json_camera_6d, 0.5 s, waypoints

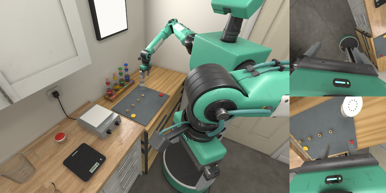R 10 -192 1331, 1 77 64, 64 -49 59, 56. L 104 155 350, 1 77 64, -30 -60 74, 110. Base. Camera 932, -1 -77 -64
{"right": {"position": [0.010, -0.192, 1.331], "rotation": [-0.768, -0.405, 0.496, 0.640, -0.492, 0.590], "gripper": 0.056}, "left": {"position": [0.104, 0.155, 0.350], "rotation": [-0.953, 0.200, -0.228, -0.303, -0.604, 0.737], "gripper": 0.110}, "base": [0.000, 0.000, 0.000]}

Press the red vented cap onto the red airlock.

{"right": {"position": [0.141, -0.106, 1.383], "rotation": [-0.768, -0.399, 0.500, 0.640, -0.493, 0.589], "gripper": 0.056}, "left": {"position": [0.104, 0.155, 0.350], "rotation": [-0.953, 0.200, -0.228, -0.303, -0.603, 0.738], "gripper": 0.110}, "base": [0.000, 0.000, 0.000]}
